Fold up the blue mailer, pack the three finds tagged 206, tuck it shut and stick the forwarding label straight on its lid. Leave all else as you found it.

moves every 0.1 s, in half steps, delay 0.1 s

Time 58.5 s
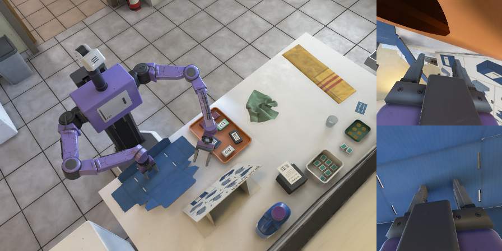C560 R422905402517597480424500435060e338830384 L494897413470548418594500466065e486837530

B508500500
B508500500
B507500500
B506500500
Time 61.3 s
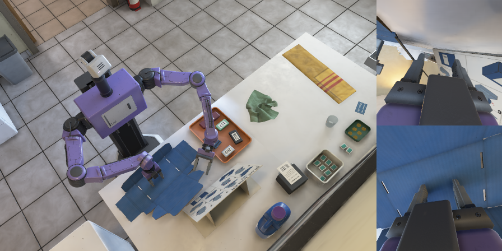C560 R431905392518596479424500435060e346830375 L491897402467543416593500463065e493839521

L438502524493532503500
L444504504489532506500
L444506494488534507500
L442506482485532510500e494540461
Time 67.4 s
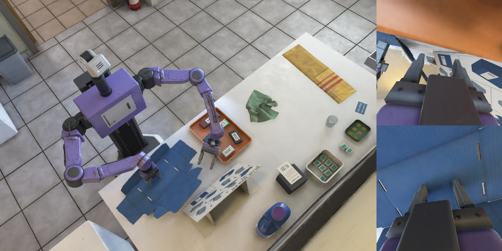C560 R428905392517597481425500434060e343830374 L501897408466548419592500461066e493838525

L526506472
L511506491
hold
hold
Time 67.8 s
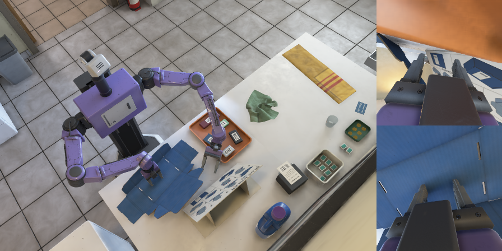C560 R429906393516597480423500436060e345830375 L505898403469548418594500465066e493839519

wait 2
L506506498
L509508495
L509510495
hold
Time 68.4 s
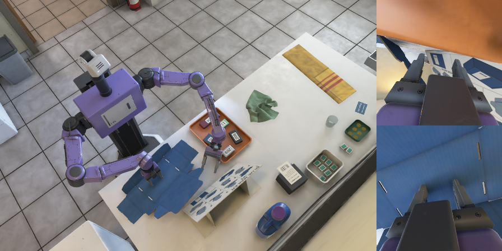C560 R429906393516597480423500436060e345830375 L505898403470548418594500465066e493839519

L505506496501498502500
L505504496
hold
hold
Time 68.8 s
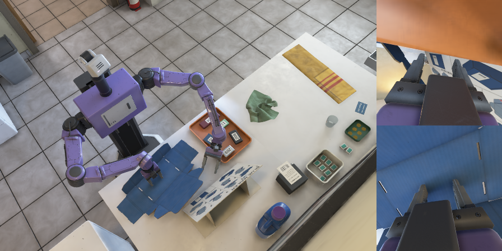C560 R429906393516597480423500436060e345830375 L505898403470548418594500466066e493840519

L485504520502504499500
L453502556504508499500
L425500588506512498500e499478598
L413496603506514498500
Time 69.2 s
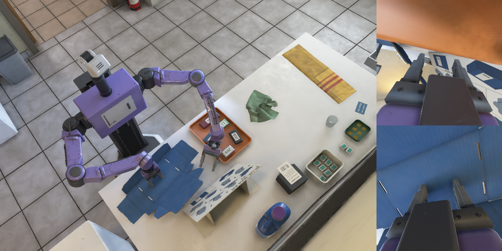C560 R429906393516597480423500436060e345830375 L501898408468549419593500464066e493838523

L410496605506516498500
L409496604507516499500
L411504597506516501500
L416512587506514501500
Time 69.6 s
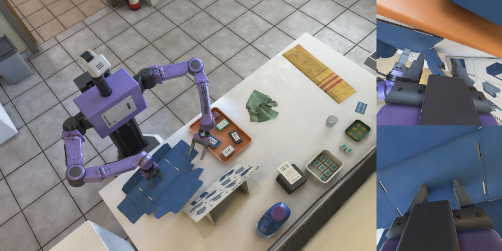C560 R429906393516597480423500436060e345830375 L484897427463553424590499456066e491834541

R507524499500504500500 L428526570
L440538550
L460542530
L479540512
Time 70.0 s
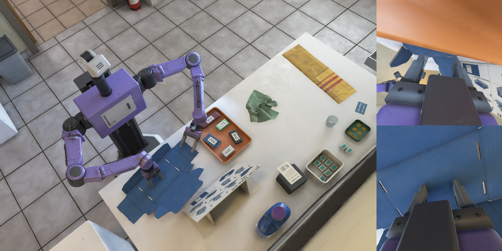C560 R429906393516597480423500436060e345830375 L471901439460554426588500452066e487835554

R507520499 L496530501
R507516499 L503526498
R507514499 L509528495503502500500
L513528494504506499500
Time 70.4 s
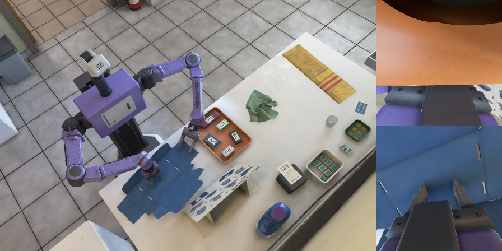C560 R429905393517597480423500436060e345830375 L469903440459553426588500452066e487836554

R508514501 L521528488504510499500
R511514504 L529528482504516499500
R512514506 L537528476504518499500
R513514507 L540528473506520498500e518506442
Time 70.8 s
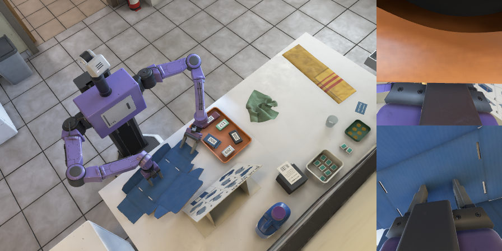C560 R429905393517596479423500437059e346830375 L472903438454552428584500446066e488836551

R513514507 L534528475506518498500
L526528482505514496500
L516526488503510498500
L511526494
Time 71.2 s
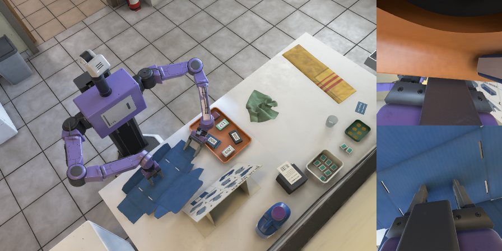C560 R430905394516596479422500437060e347830375 L477903434447552433578500438066e491836543

R508518504 L517508486506500498500
R508524504 L535482470503492498500
R508526504 L555468441502484499500
L572468411497476500500
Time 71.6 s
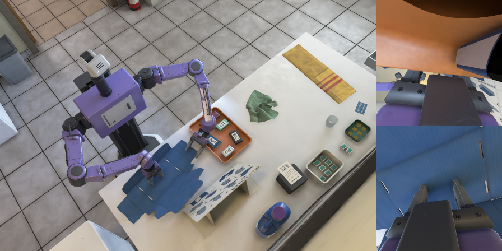C560 R430905394516596479422500437060e347830375 L479903432447553434578501438066e491836540

L582486394497470502500
L585498386495468504500e506518418
L587502384494468502500
L587502387494468502500
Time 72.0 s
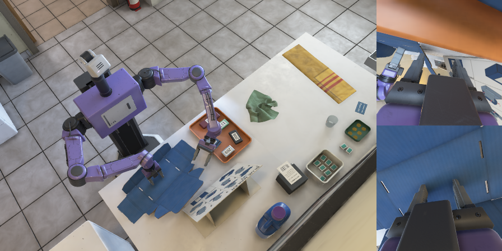C560 R430906394516597479422500437060e347830375 L494899413459551424588500453066e493835529

L570502411494474502500
L544502447497482502500
hold
hold
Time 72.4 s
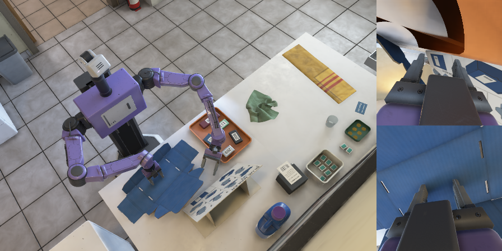C560 R430906394516597480422500437060e347829375 L504899400469548418594501465066e493839516

hold
L502504503500498500500
L499504537500484500500
L487504567500468500500
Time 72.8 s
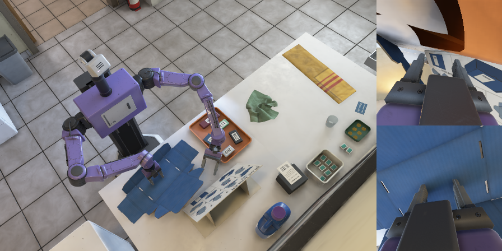C560 R430906394516597480422500437060e347829375 L504898400470548418594500466066e493839516

L467504542494470502500
L447504491490484503500
L438506470490502503500
L436506487494512502500
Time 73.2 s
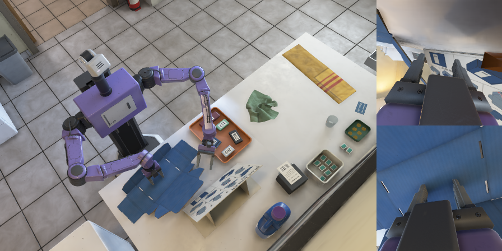C560 R430905394517596479422500437060e347830375 L499898407483546413598500481066e493837528

L429504521497520502500
L415508535497528502500
L416518529497534502500
L426528510494534502500e497536502
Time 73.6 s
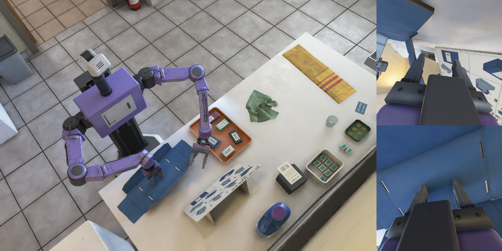C560 R430905394516596479422499437059e347830375 L486895410472541413595501469065e493838531

L442524485490532500500
R506526501 L446520471487530503500
R506526501503500500500 L440518461485530504500
L429518452485530507500
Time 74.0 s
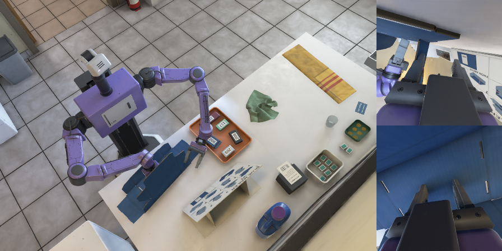C560 R431905394516596479423499437058e347830375 L478897411454535418587501451064e492843532

L436514451488530507500
L445510454489528506500
R501502494 L521500504503492498500
hold
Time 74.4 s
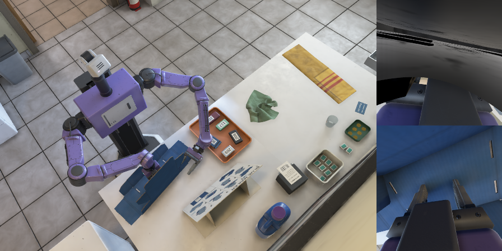C560 R430906395516597480423500437060e347830375 L467898404438526426577501436066e492849521

R501502494500500500500
L505498506502496499500
hold
hold
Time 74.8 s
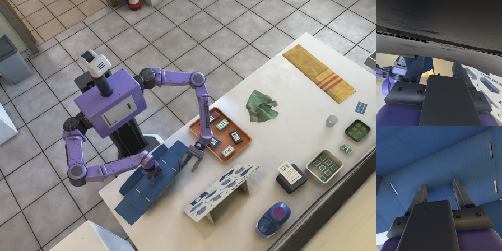C560 R431905394516597480423500437060e347829375 L473898407446530421583501444066e492847526

hold
hold
hold
R502510499 L511502501509480493524
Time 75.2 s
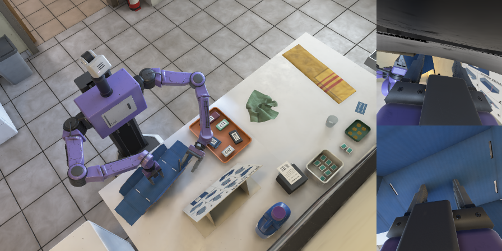C560 R431905394516597480423500437060e347829375 L473898407446530421583501444066e492846526

R502516499 L520502502518462488500
L519498505516462488500
L508500501508480494500
L488504492497504502500
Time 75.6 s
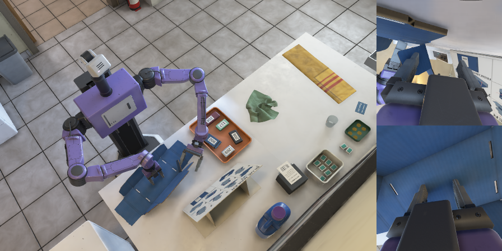C560 R431905394516597480423500437060e347829375 L475898408461539416591500458090e493841530

R500516500 L469504481489518506500
L453504473486528508500
L448502467485532510500
L453502463486532508500e493538447
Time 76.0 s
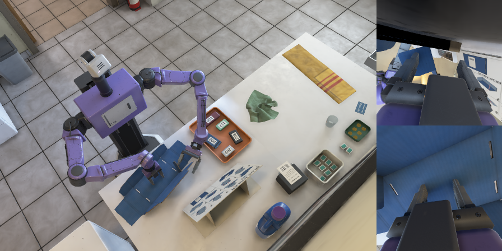C560 R431906394516597480423500437060e347829375 L470898405453533418587500450089e493844527

L460502463489530509500e491536443
L469502471494520505500
L474502480497510502482
L475502492
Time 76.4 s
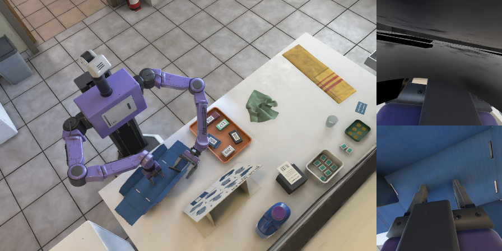C560 R431906394516597480423500437060e347829375 L464898400439526425578500437090e491850518

L475502497500500500460
L477502500502498499460
L486502501502498499460
L488502502500500500472
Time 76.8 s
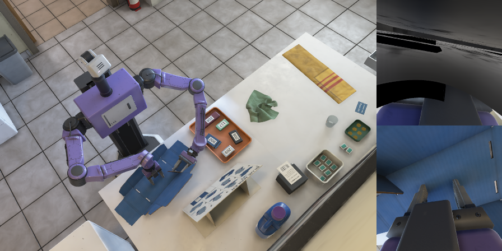C560 R431905394516597480423500437060e347829375 L459898399439526425577500437036e491851517

L490502500500500500468
hold
hold
hold
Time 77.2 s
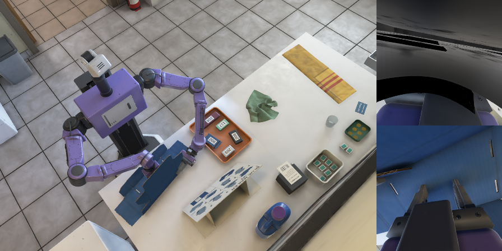C560 R431905394516597480423500437060e347829375 L458898400439526426577499436005e491850518

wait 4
R500498497
R499482498e497496500
R500478497
R498484497
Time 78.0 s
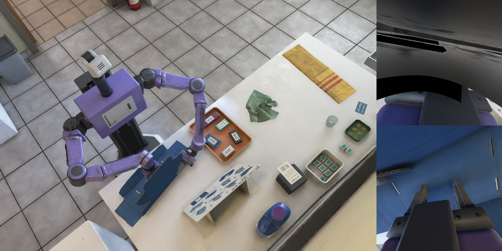C560 R431904394516597480423500437060e347829375 L458898400439526426577500436004e491850518

R496496495 L503502498500502500500
R496502495 L509502495500508500500
R496504495499500498500 L515502490500514500500
R496506495 L521502488500518500500
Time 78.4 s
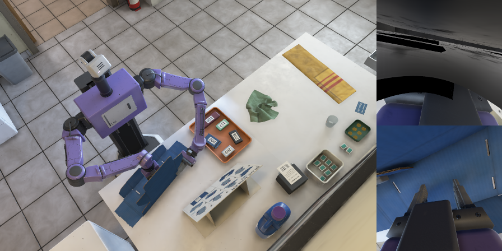C560 R430903393516597480423500437060e345828375 L458898399437526427576500434004e491850517

R496506495 L523502487500522500500
R496504495 L523502487502522499500
L520502487500518497500
L515502490500512497500
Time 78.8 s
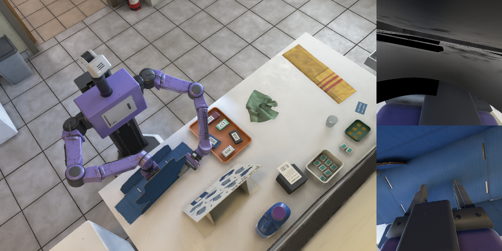C560 R429904392517596480423500437060e344829375 L462898397428526436566501425004e490851510

L509502495499506498500
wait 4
R500502500
hold
R500502503
hold
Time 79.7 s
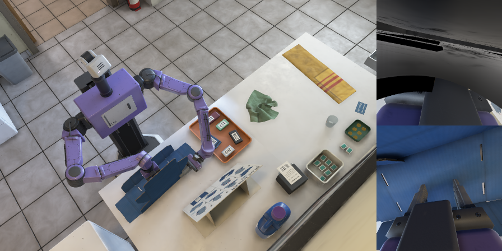C560 R429904392517596480423500437060e344829375 L463898396425526439563500423004e489851506

hold
hold
R500498497500498500500 L503502500500504500500
R499498496 L503502500500508500500
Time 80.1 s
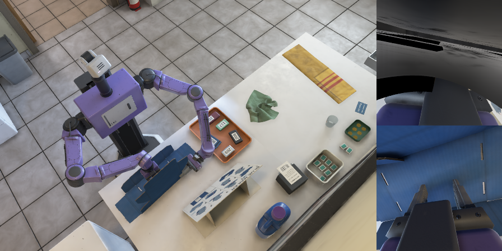C560 R429904393517596480423500437060e344829375 L463898396425526439563500423004e489851506

R499502496500498500500 L504502502500510500500
R498508497 L502502503499510498500
R499516498
R500520500
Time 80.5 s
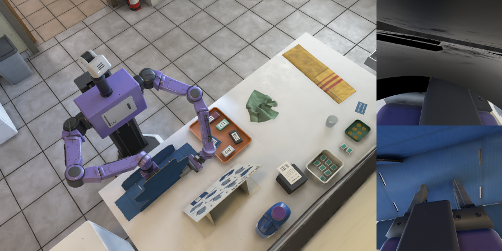C560 R429904392517596480423500436060e344829375 L464898397422526443559500419004e488851503

R500522500
R500522500 L502502499500500500525
L505502493501492502500
L511502488501484502538
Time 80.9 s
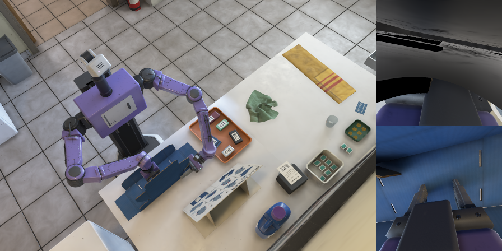C560 R429905392517596479423500436060e344829375 L464898397422526444558500419029e488851503

R500522500 L525502496500484500500
L538502513503490498506
L557502533510496487500e513480533
L562502552518500481500
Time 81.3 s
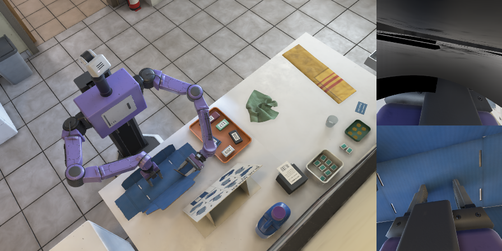C560 R429905392517596479423500436060e344829375 L468898398427527438565500424065e489851506

L536502584518502478500
L497500612513504484500
L467502631510506490500
L456500637508506494500e501470630
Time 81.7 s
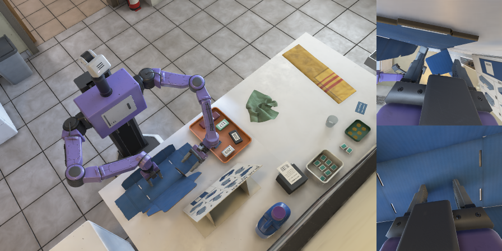C560 R429905392517596479423500436060e344829375 L472898413430541441564499423065e492844517

L455502636508506494500e488480632
L452502636507506492500
L444502632506508495500
L433502628505510496500
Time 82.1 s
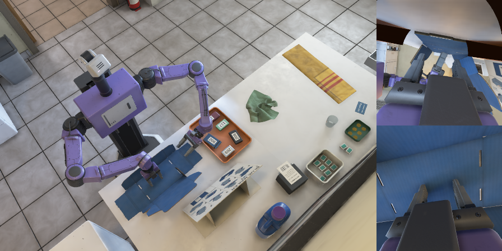C560 R429905392517596479423500436060e344829375 L464898437431547445562499422065e491839541

L418502619504512499500
L414500607503512500500
L435500570
L468500533
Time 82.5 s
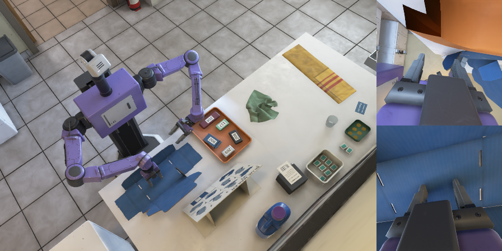C560 R429905392517596479423500436060e344829375 L450898458429549449558500418065e484837560

L492502506
hold
L502502496500502500500
hold
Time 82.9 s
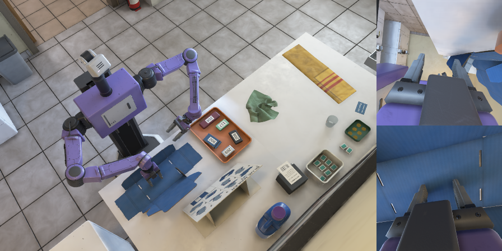C560 R429905392517596479423500436060e344829375 L448898460428549451557500418065e481837564

L497500493
L473502473497498505500
L450502448495498509500
L461502432495496509500
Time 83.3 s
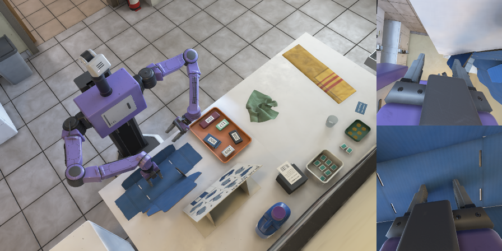C560 R429905392517596479423500436060e344829375 L447898459428548450557500418065e482837563

L491500428495496507500
L519502434498494504500e523510448
L528502442498494504500
L519508444499494506500
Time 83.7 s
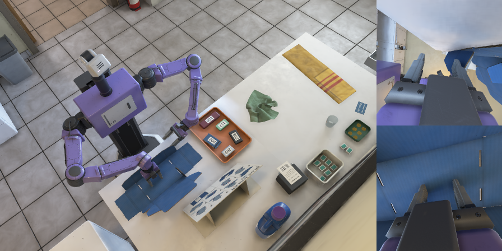C560 R429905392517596479423500436060e344829375 L444897447427543446559499419065e487838553

L509510444498496507500
L496510444496496511500
L484508441494496512500
L485502446491494515500
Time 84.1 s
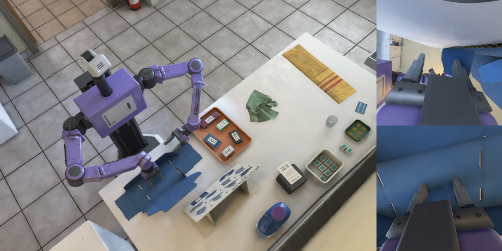C560 R429905392517596479423500436060e344829375 L446898440428539443562499421065e490840546

L481502451490494513500
L478502456490494513500
L477502462493494511500
L478502466
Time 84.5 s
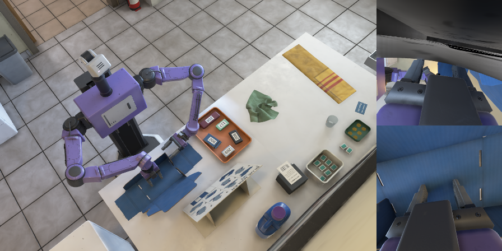C560 R429905392517596479423500436060e344829375 L442898430427528438565500424065e491844539

L483502470500498503480
L487502474
L492502481500500500467
L497502487
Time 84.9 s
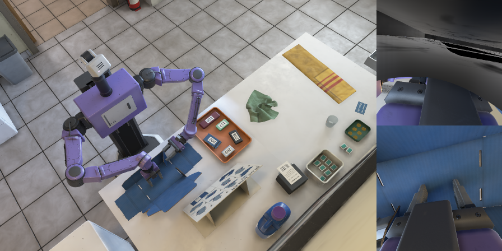C560 R429905392517596479423500436060e344829375 L439898426427526437566500425045e492846535

L503502490500500500476
L501502492
hold
hold
